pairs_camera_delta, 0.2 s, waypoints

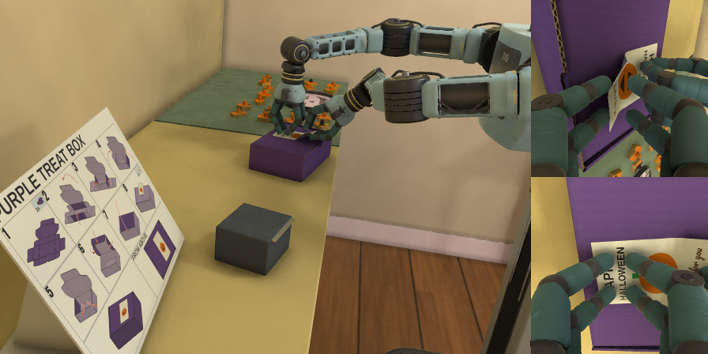R 58 -140 1499, -11 91 40, 91 25 -33, 9, tips 19 -12 131, 19 13 131, -19 13 131, -19 -11 131. L 131 -132 1466, -71 48 52, -58 -81 -4, 13, tips 19 15 131, 19 -15 130, -19 -16 132, -19 14 130. Base. Camera 1406, 8 -91 -40

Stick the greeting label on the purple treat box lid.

R: position x=-1 y=+5 z=+3 rotation rx=+0.4 ry=+0.1 rz=+0.0 grip=+1 thumb thumb_x=+0 thumb_y=+0 thumb_z=+0 index index_x=+0 index_y=+0 index_z=+0 middle middle_x=+0 middle_y=-1 middle_z=+1 ring ring_x=+0 ring_y=-1 ring_z=+1 | L: position x=+17 y=-5 z=-9 rotation rx=+0.3 ry=+0.4 rz=-0.1 grip=+4 thumb thumb_x=+0 thumb_y=+1 thumb_z=+0 index index_x=+0 index_y=-3 index_z=+1 middle middle_x=+0 middle_y=-4 middle_z=-1 ring ring_x=+0 ring_y=+2 ring_z=+0 | base forward=+0 left=+0 turn_left=+0.0
